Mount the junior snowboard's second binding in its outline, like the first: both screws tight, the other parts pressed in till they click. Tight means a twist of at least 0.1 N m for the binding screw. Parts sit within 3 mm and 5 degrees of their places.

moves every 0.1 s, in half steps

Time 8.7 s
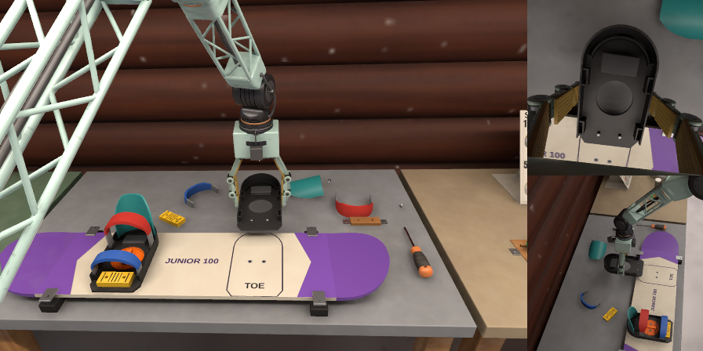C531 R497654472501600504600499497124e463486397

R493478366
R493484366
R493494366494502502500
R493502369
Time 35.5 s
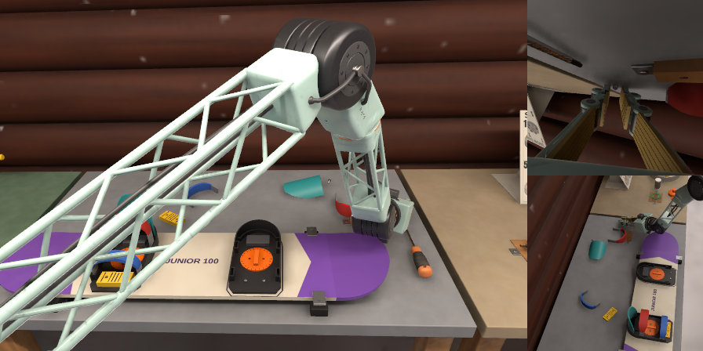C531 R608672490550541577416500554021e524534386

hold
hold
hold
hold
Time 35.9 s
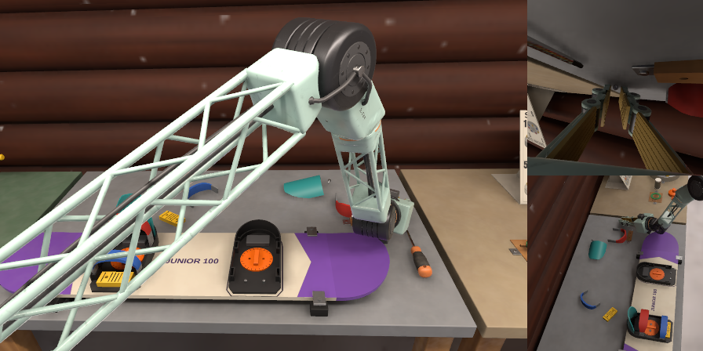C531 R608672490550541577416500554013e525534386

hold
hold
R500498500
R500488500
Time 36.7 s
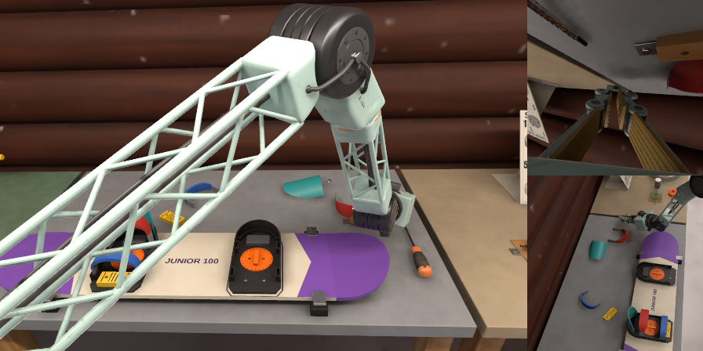C531 R608664490550540577416500554009e523528385

R500464500
R501482502
hold
hold
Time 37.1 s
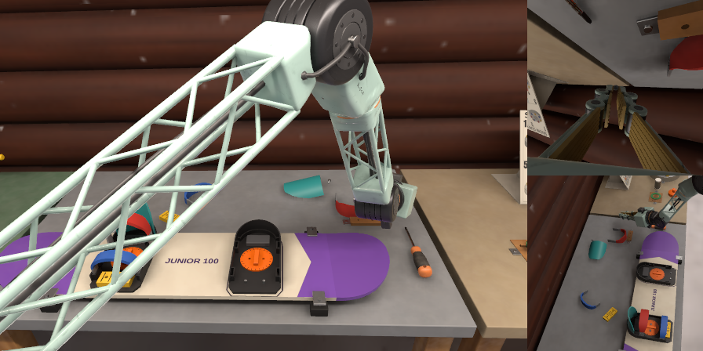C531 R608659490549541577416500554009e521524383

hold
R491496494496494495500
R481494489489486489500
R467488480481474479500
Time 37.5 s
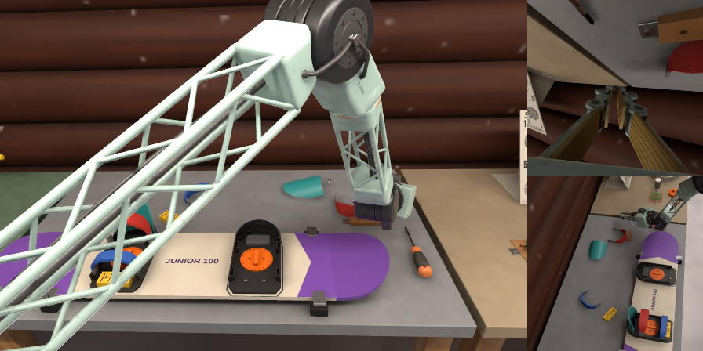C531 R606658489548541577414506551009e521522383

R458488474477464473500
R448486469473458468500
R443486468472452466500
R442486467472450463500
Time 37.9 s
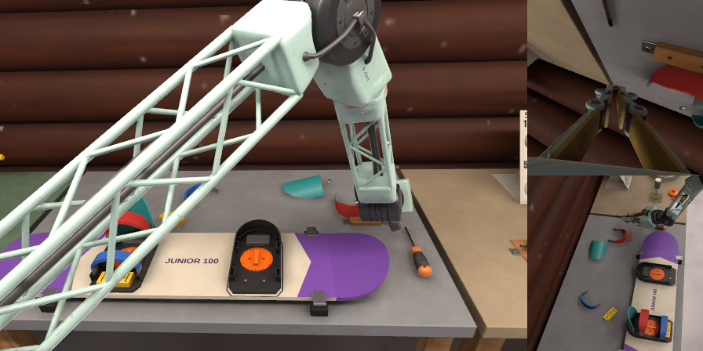C531 R596656483537546581409534523009e521514377

R442486464474448462500
R442488467475446461500
R442488467475446461500
R442488467478446461500
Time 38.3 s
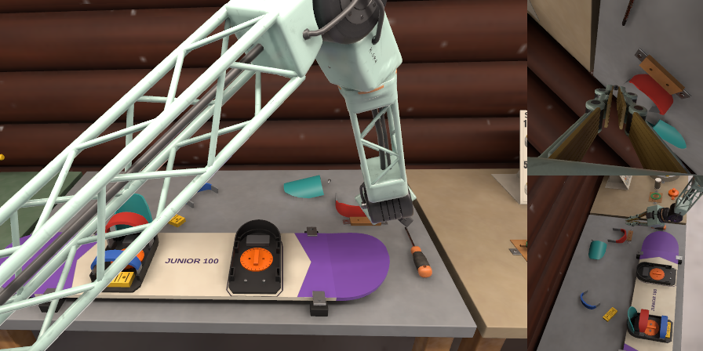C531 R585653476523552583421560484009e521506370

R442490467481446462500
R444490467481446462500
R444490467482446461500
R443490465484444462500
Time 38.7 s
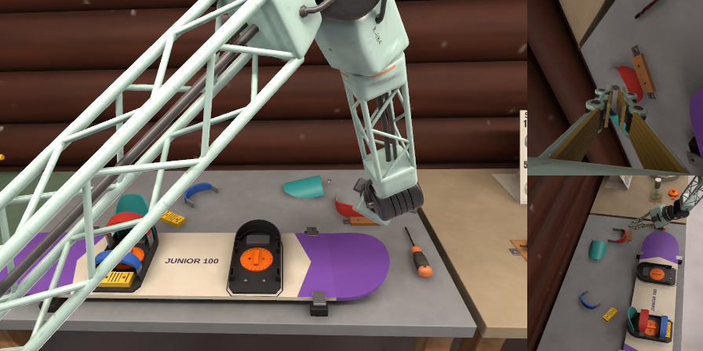C531 R573651469509558581453574452009e520499365

R444492467486444463500
R444492467486442463500
R444494467488442461500
R444494467489442463500
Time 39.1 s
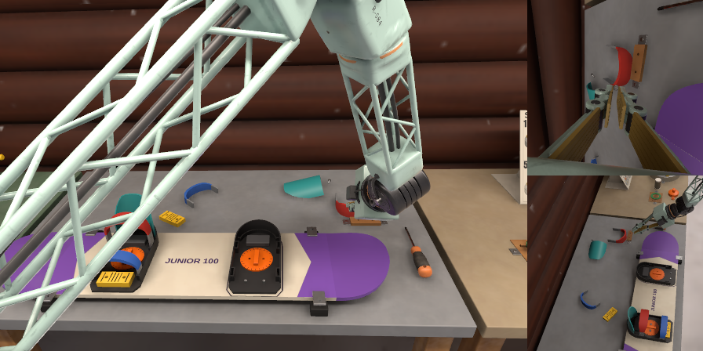C531 R562649462496564577497577436009e517493361

R447494467489442463500
R447496467490442464500
R447494467490442464500
R447496470492440466500
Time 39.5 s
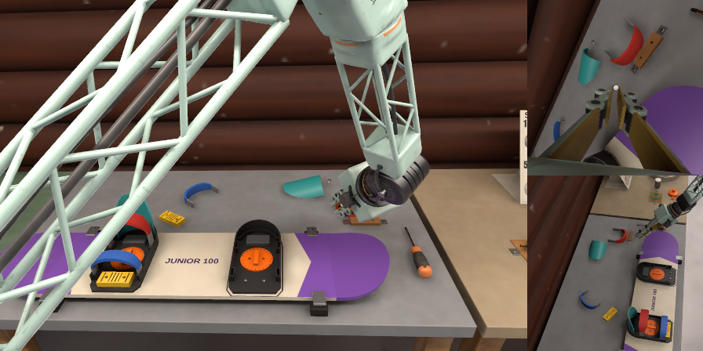C531 R551648455485571569543568440009e514488359

R447496470492440466500
R448498469493438468500
R450496468496438468500
R448498469494438469500
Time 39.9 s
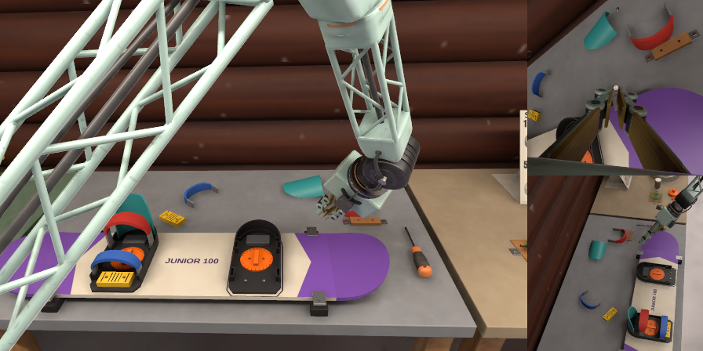C531 R541647449477578558578551464009e509483359

R448498469494438469500
R450498470495438471500
R453500471497436472500
R451500469495436474500
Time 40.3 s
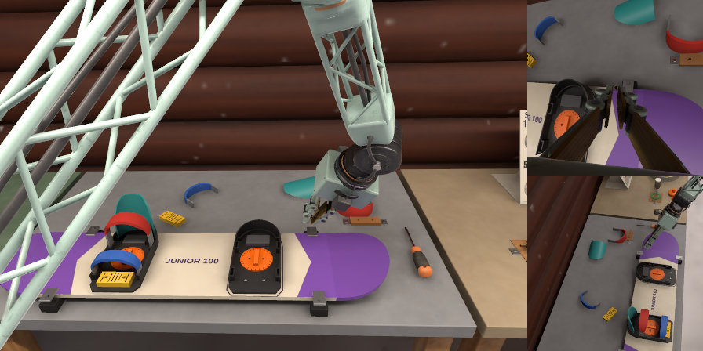C531 R530647442472584546595531501009e503479360

R450500470495436474500
R451500472496434475500
R453500471496434478500
R453500471494434479500
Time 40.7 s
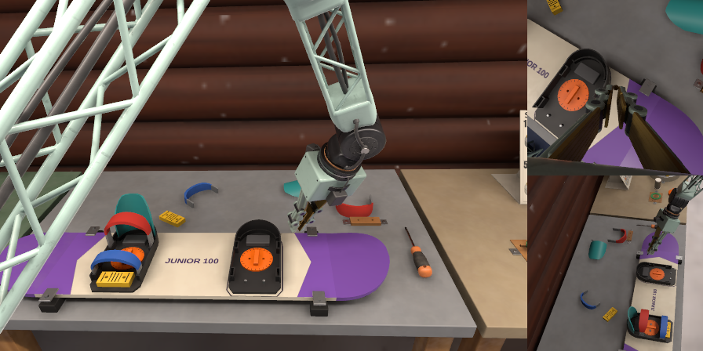C531 R521647436470590531589514544009e496475362

R453500471494434479500
R454502472495434481500
R454502472497434482500
R455502471495432484500
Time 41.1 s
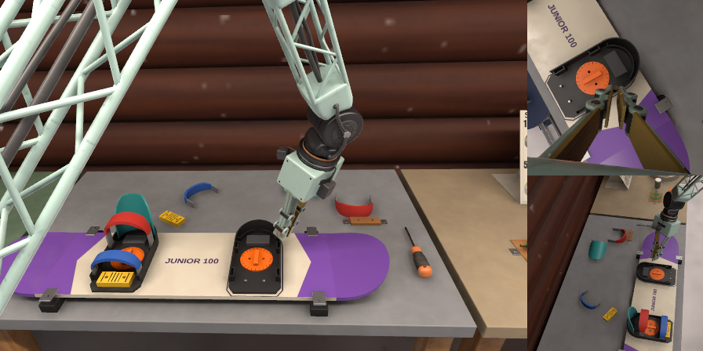C531 R511647430472595516561504579009e488472365

R457506473493434485500
R463518478493444488500
R472532483496458491500
R486544491498478497500
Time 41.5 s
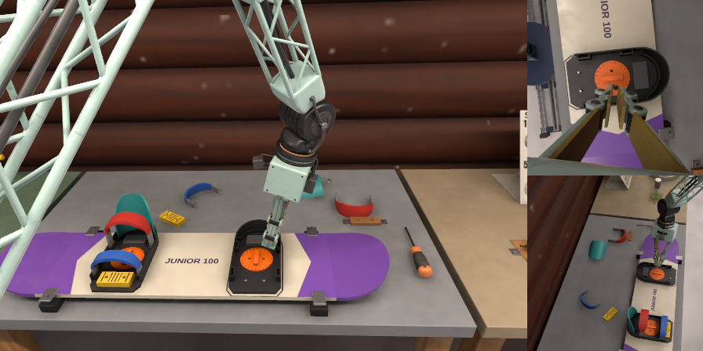C531 R503650426477597503526503597009e481471370

R495546496499492498500
R500530500
hold
hold
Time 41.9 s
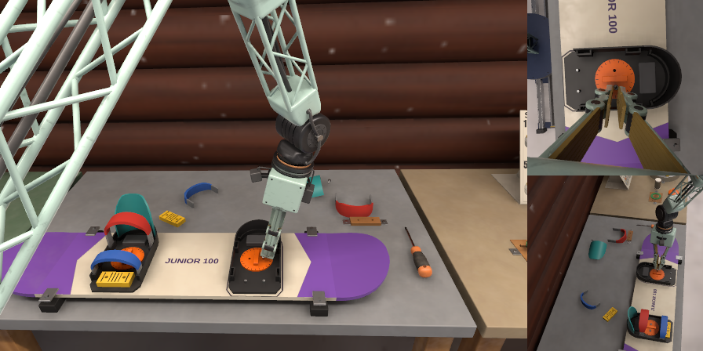C531 R503657425478597502522503597009e483475373

hold
hold
R500506500501500502500
R499510498
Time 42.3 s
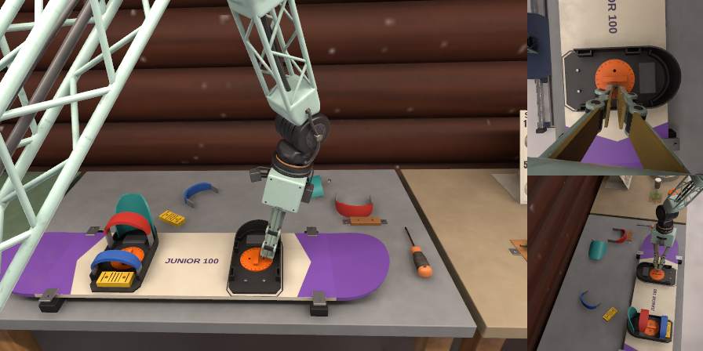C531 R503657425478597502522503597009e483475373

R500514497
R500512500
R500510500
R500506500
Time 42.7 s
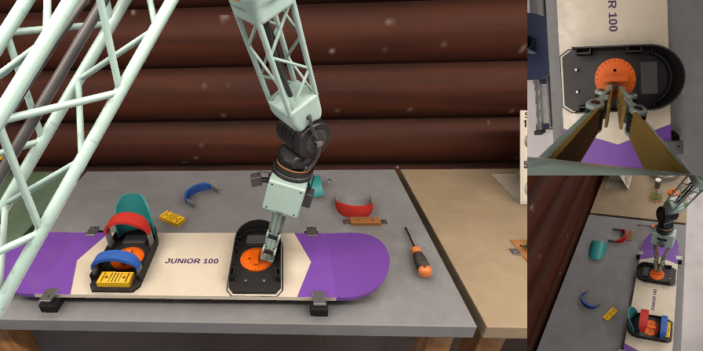C531 R503660425477597503522503597009e484477374

hold
hold
hold
R500500500500500500510
hold
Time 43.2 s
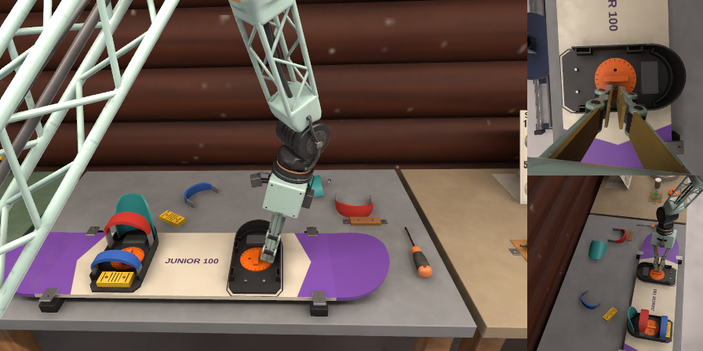C531 R503660425477597503523503597009e484477374

hold
hold
R500496500
R500480500
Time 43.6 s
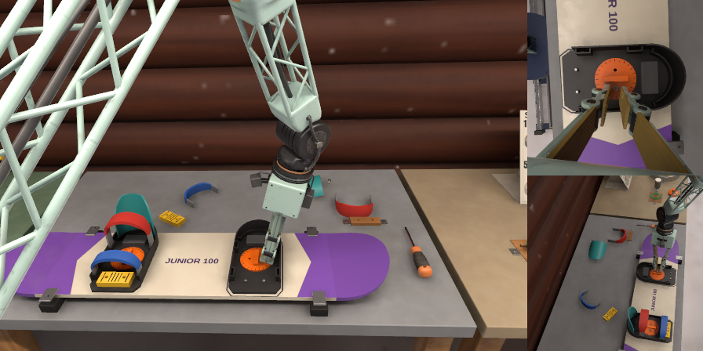C531 R503660425477597503523503597019e484477374

R502462503500502500500
R513450527499512498500
R527454555498522497500
R543468586499534496500
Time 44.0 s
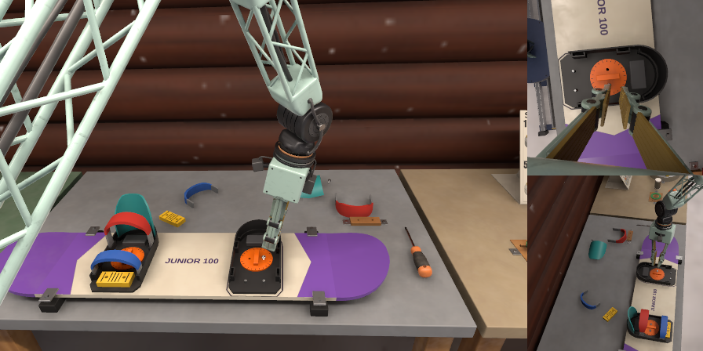C531 R505651430479598504530503595019e481473372

R556478606500542493500
R560486618500548493500
R560490621501550494500
R562492621504552492500
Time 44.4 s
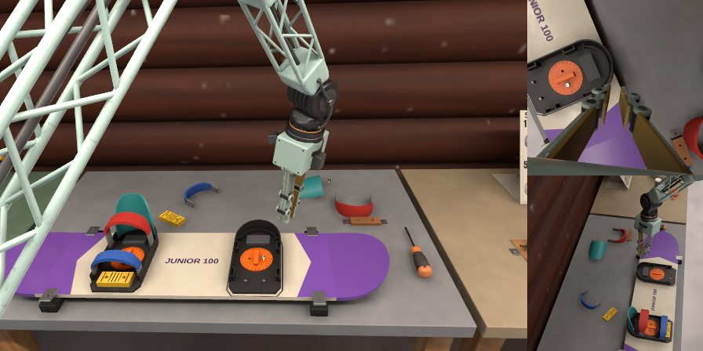C531 R517647453484598507559503581019e482479379

R562494621505552494500
R561496622507552492500
R562498621508552494500
R562500621511554494500
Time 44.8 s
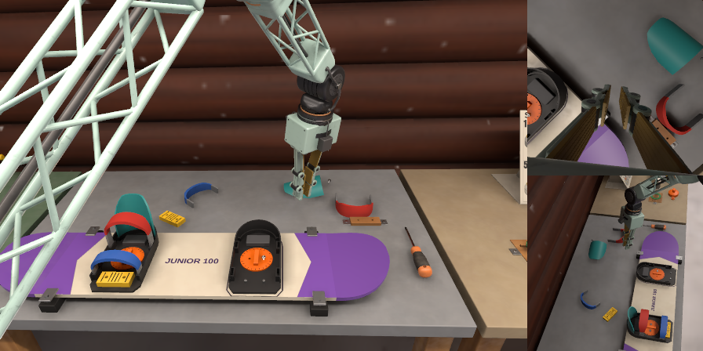C531 R529645477491599512584501554019e485490389

R561504619511554494500
R561506619514554495500
R561508622515554496500
R562510621515554496500
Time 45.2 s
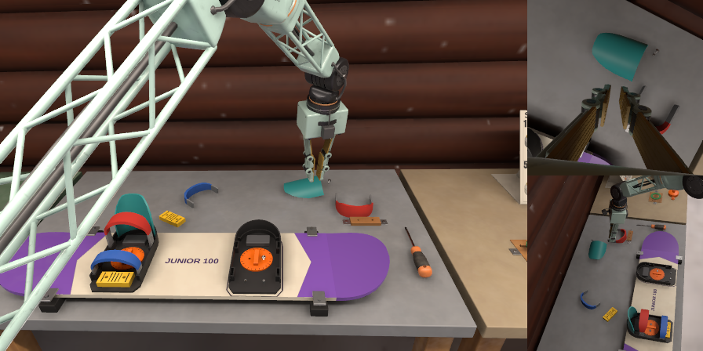C531 R542646501498598519598498519019e488505399

R561512622518554497500
R561514622520554497500
R562516617520552497500
R553526603520544497500
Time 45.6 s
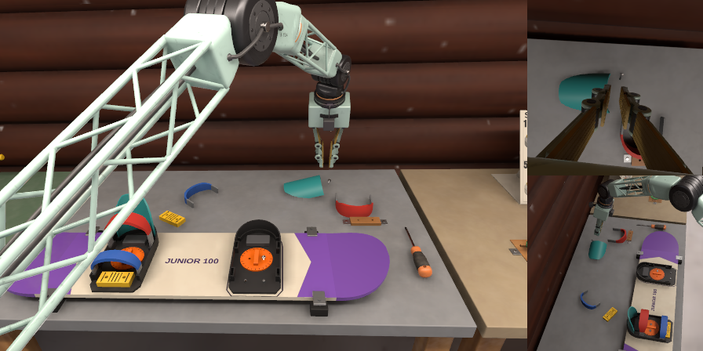C531 R554648525506597525598499481019e491525409

R540538582519534498500
R523544550516522498500
R510548523
R502532506
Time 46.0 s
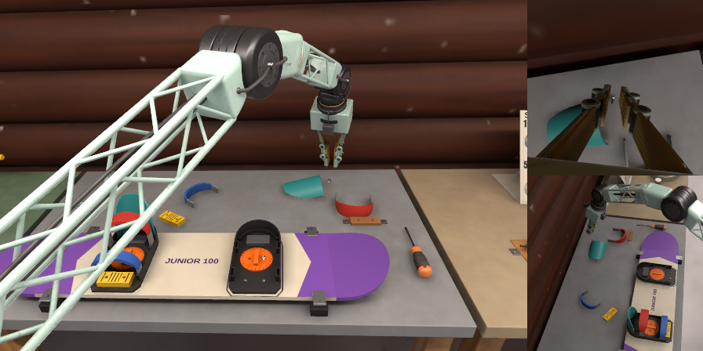C531 R560656536511595531594501465019e493539414

hold
hold
hold
R498520501
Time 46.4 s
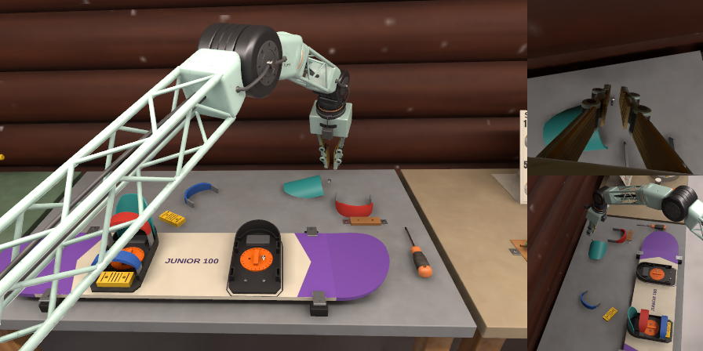C531 R560658536512594532594500465019e493538414

R498536501
R498554501499498498500
R498556501
R497544502
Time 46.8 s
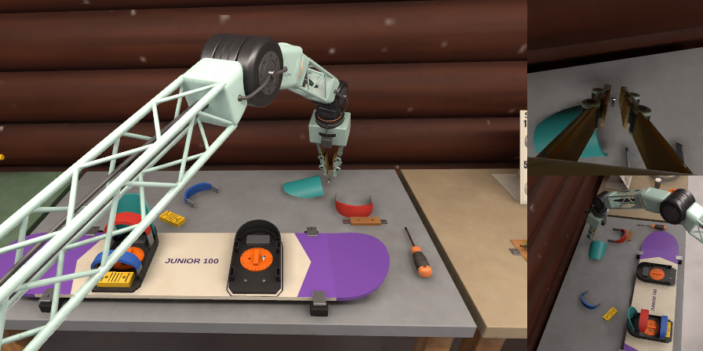C531 R560667537512594532594500466019e493544416

R498532501
R500512500
R502504499
hold
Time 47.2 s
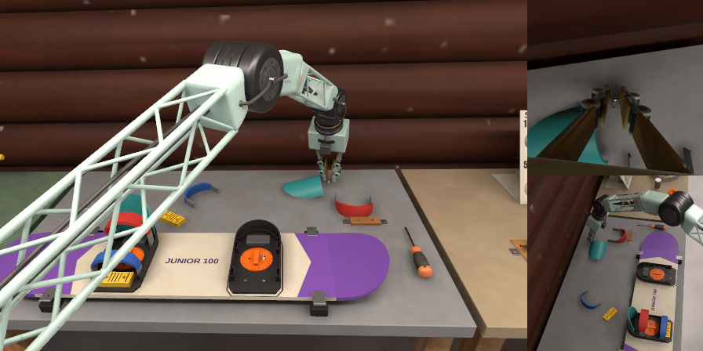C531 R559671537512594532594500466019e493546417

R500500500500500500481
hold
hold
hold
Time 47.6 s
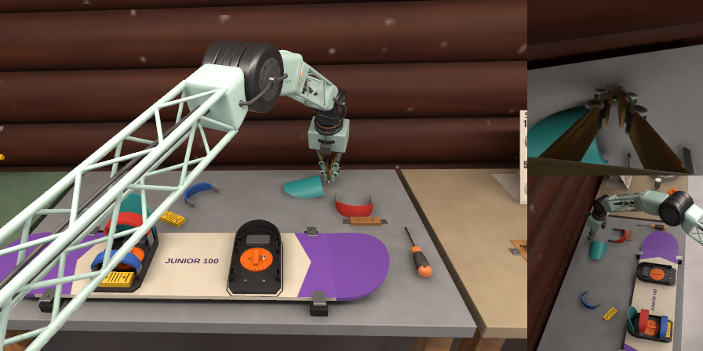C531 R559671537512594532594500466010e493546417

hold
hold
R500498500
R500488500
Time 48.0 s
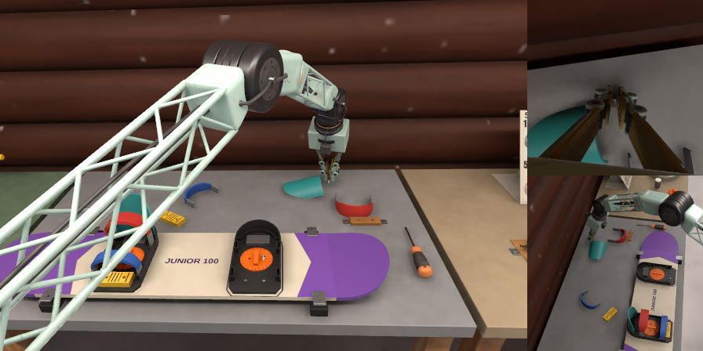C531 R559671537512594532594500466009e493546417

R500474500
R500456500
R500448500
R500454500
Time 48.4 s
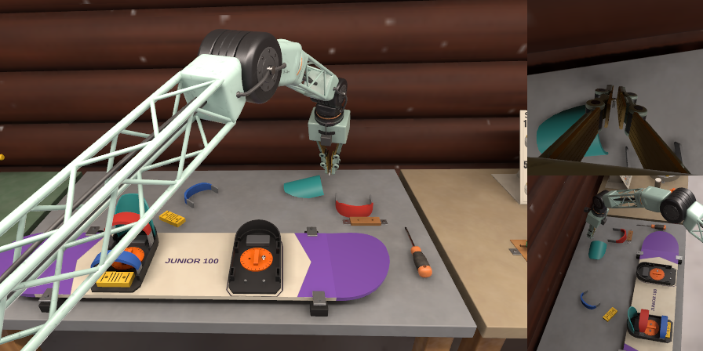C531 R559662537512594532594499466009e492541415

R500464500
R500480500
hold
hold
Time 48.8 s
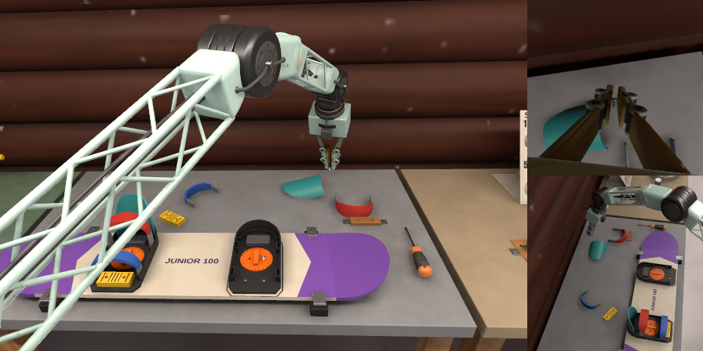C531 R559658537512594532594500466009e492539415

hold
R500480500
R497460492500496500500
R482454466496482501500
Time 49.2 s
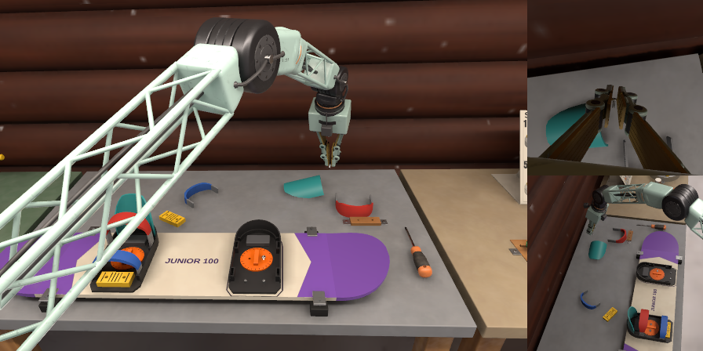C531 R559653536512594532595499468009e492536414

R464470440494468502500
R446490410492454503500
R435502391491444504500
R430514382491440504500
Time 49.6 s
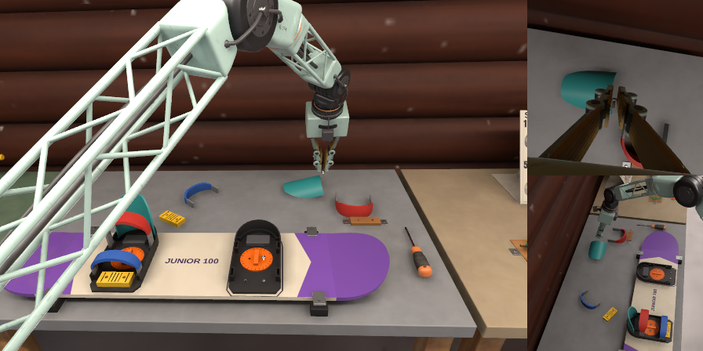C531 R548652517502595532600497501009e490516405

R430524382492440506500
R430532382492442506500
R431536387493444508500
R432542391495446506500
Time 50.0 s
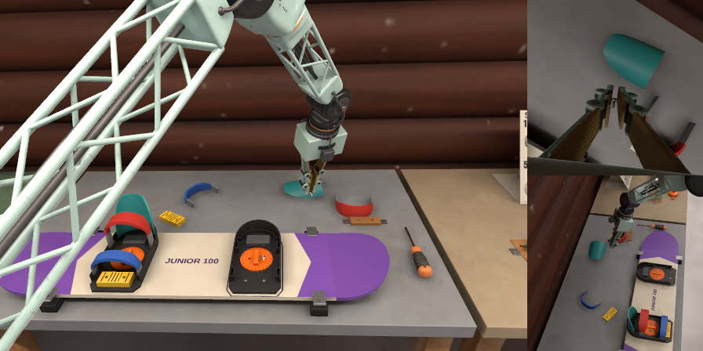C531 R534658493490595529592498539009e491503395

R439548398498450507500
R450548418499460506500
R463548442498472504500
R480542467495484504500
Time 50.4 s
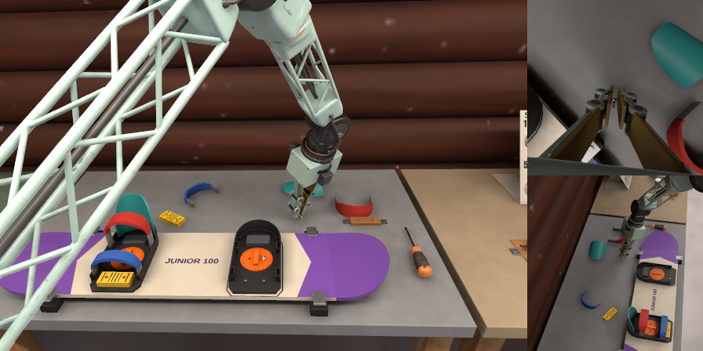C531 R525667478481595526579499561009e493500392

R493534488497494502512
R499522498498498501500
hold
R500500500
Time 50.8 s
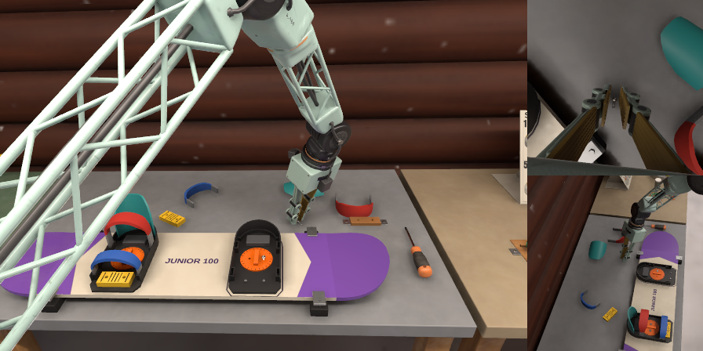C531 R524671477480595525578500562022e494503393

hold
hold
hold
hold
R500484500497498500500
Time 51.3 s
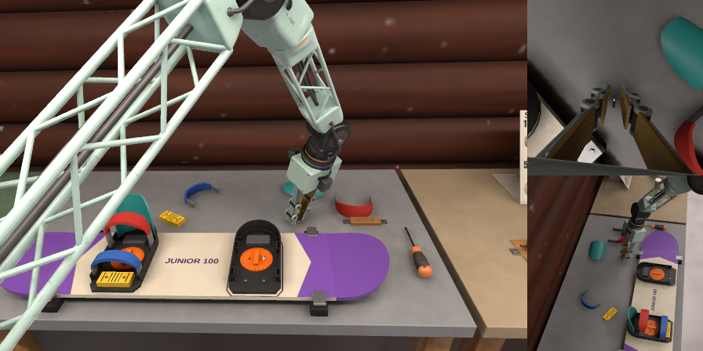C531 R524671477480595525578500562021e494503393

R498468501493494500500
R497462502479486499500
R495470504465476497500
R496480505451474489500
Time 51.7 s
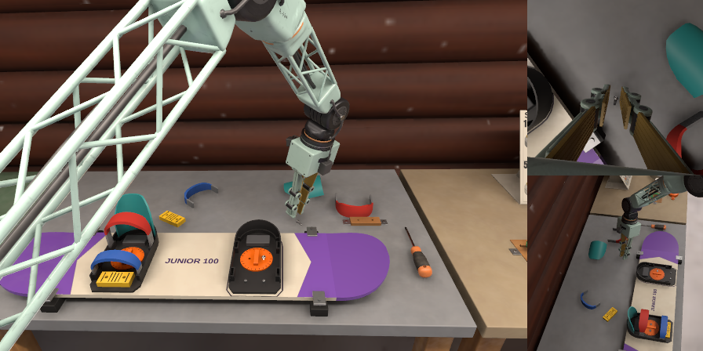C531 R524664478480598506570510570021e491504396

R497482502444474480500
R498488501443478471500
R500492503444482463500
R500496503446488456500
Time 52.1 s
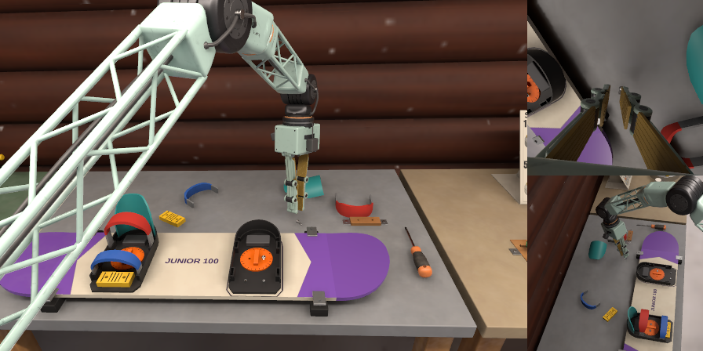C531 R524661478500595469564524573021e480518412

R498498504447490450500
R497504502449494446500
R497504502452496444500
R497508502457496440500
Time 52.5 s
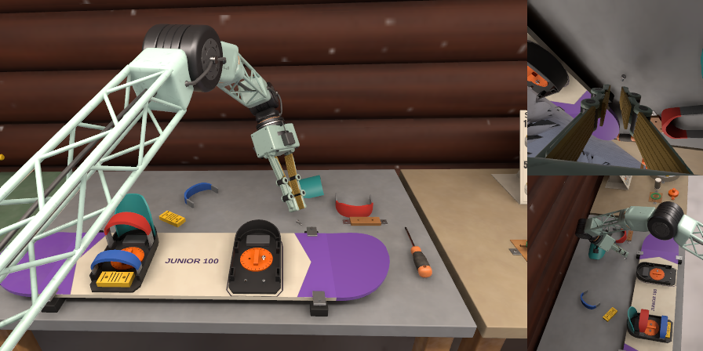C531 R524660479531575441571523567021e465540428

R497510502460498438500
R497512502465498438500
R498514504469500440500
R496512501475500448500
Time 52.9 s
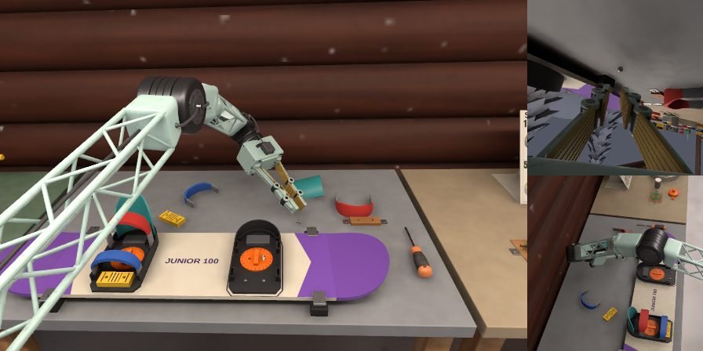C531 R523662479554544428578507563021e453566438

R496512501482500461500
R499506498488498474500
R500504500
hold
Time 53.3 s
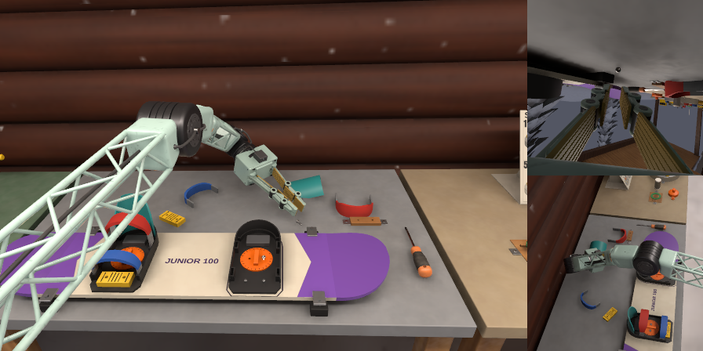C531 R523663479560531426578500563021e449581440

hold
R498522501
R497540502
R497548502
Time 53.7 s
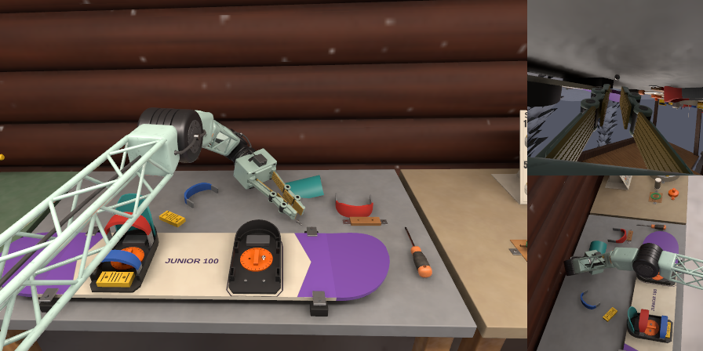C531 R523668480560531426578500563021e449585441

R497536500
R500520500
hold
hold
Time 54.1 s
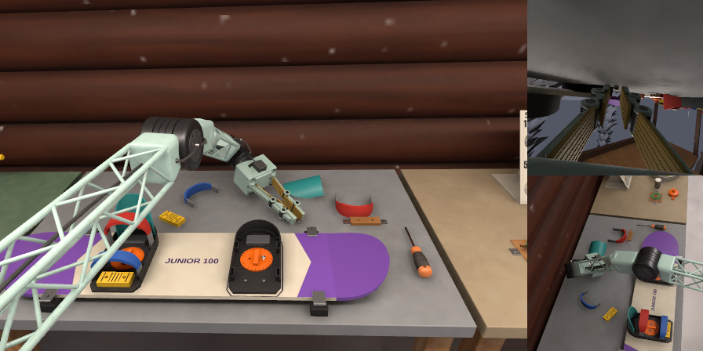C531 R522672480560531426578500563021e449590441

R500498500500500500479
hold
hold
hold
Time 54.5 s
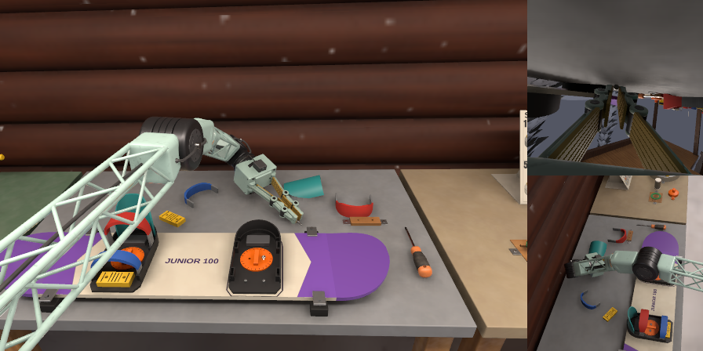C531 R522672480560530426578500563010e449590441

hold
hold
R500498500
R500488500
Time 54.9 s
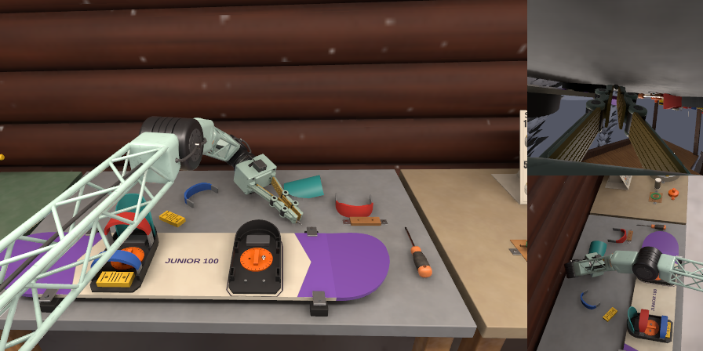C531 R522672480560530426578500563009e449590441

R500474500
R500458500
R500450500
R500452500
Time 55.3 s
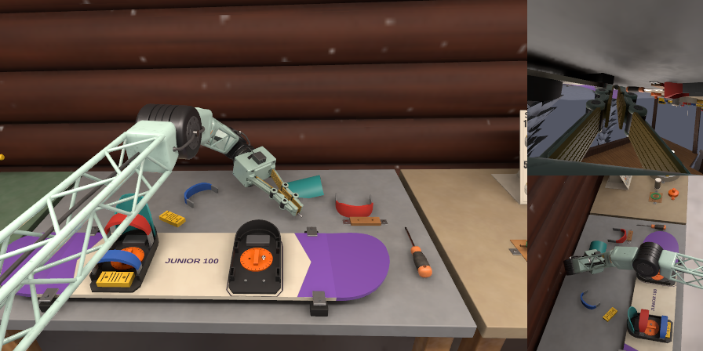C531 R522663480560531426577500563009e449583441

R500464500
R500480500
hold
R500500500
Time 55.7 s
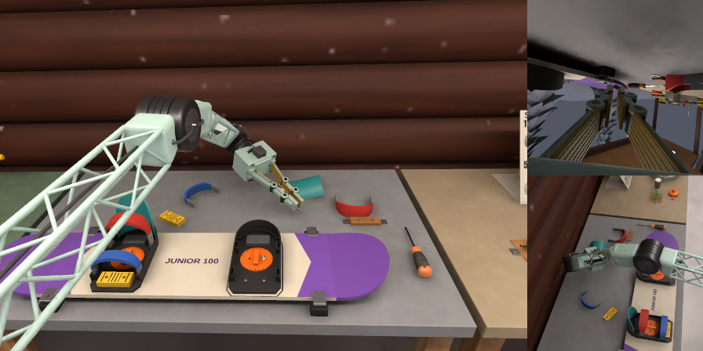C531 R522659480560531426578500563009e449578440

hold
R499498498
R494488492507500500500
R488478481514500499500
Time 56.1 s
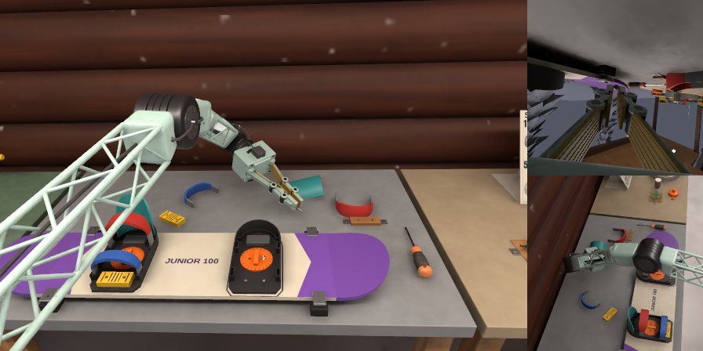C531 R522658478561531427578498563009e448576440

R482466473524502499500
R478462469530504500500
R474460467536508500500
R474462462540512500500
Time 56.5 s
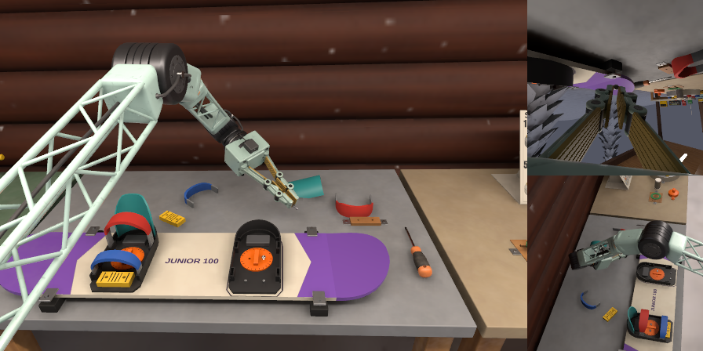C531 R518651472561543434578482560009e446549436

R472464461546518500500
R471464459548522501500
R470466457551526501500
R469470456553530500500
